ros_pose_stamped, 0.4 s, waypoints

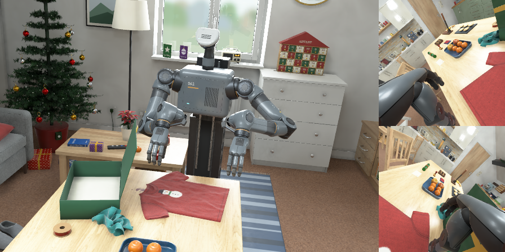R 636 -70 210, 10 0 -99, 99 3 10, 73, tips 17 2 123, 28 91 125, 6 92 124, -17 92 121. L 607 247 212, 0 0 -100, -100 -2 0, 73, tips 17 -2 124, 28 -91 125, 6 -92 124, -17 -91 121. Base. Camera 2102 381 917, -92 -21 -34, -25 97 7
right_pose: {position: {x: 0.6361, y: -0.0696, z: 0.2100}, orientation: {x: 0.696, y: 0.717, z: 0.035, w: 0.036}}
right_gripper: {position: 0.0728}
right_thumb: {thumb_x: 0.0167, thumb_y: 0.0021, thumb_z: 0.1234}
right_index: {index_x: 0.0276, index_y: 0.0913, index_z: 0.1248}
right_middle: {middle_x: 0.0056, middle_y: 0.0916, middle_z: 0.1245}
right_ring: {ring_x: -0.0166, ring_y: 0.0916, ring_z: 0.1210}
left_pose: {position: {x: 0.6074, y: 0.2466, z: 0.2117}, orientation: {x: -0.715, y: 0.699, z: -0.002, w: 0.000}}
left_gripper: {position: 0.0727}
left_thumb: {thumb_x: 0.0170, thumb_y: -0.0022, thumb_z: 0.1237}
left_index: {index_x: 0.0276, index_y: -0.0910, index_z: 0.1250}
left_middle: {middle_x: 0.0056, middle_y: -0.0919, middle_z: 0.1245}
left_ring: {ring_x: -0.0166, ring_y: -0.0915, ring_z: 0.1209}
base: {forward: 0.0000, left: 0.0000, turn_left: 0.000}

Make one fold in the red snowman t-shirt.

right_pose: {position: {x: 0.6370, y: -0.0744, z: 0.2006}, orientation: {x: 0.696, y: 0.717, z: 0.035, w: 0.036}}
right_gripper: {position: 0.0686}
right_thumb: {thumb_x: 0.0167, thumb_y: 0.0076, thumb_z: 0.1234}
right_index: {index_x: 0.0275, index_y: 0.0899, index_z: 0.1248}
right_middle: {middle_x: 0.0056, middle_y: 0.0908, middle_z: 0.1245}
right_ring: {ring_x: -0.0166, ring_y: 0.0881, ring_z: 0.1210}
left_pose: {position: {x: 0.6096, y: 0.2426, z: 0.2024}, orientation: {x: -0.715, y: 0.699, z: -0.002, w: 0.000}}
left_gripper: {position: 0.0710}
left_thumb: {thumb_x: 0.0170, thumb_y: -0.0052, thumb_z: 0.1238}
left_index: {index_x: 0.0275, index_y: -0.0896, index_z: 0.1250}
left_middle: {middle_x: 0.0056, middle_y: -0.0908, middle_z: 0.1245}
left_ring: {ring_x: -0.0166, ring_y: -0.0880, ring_z: 0.1209}
base: {forward: -0.0002, left: 0.0000, turn_left: -0.001}
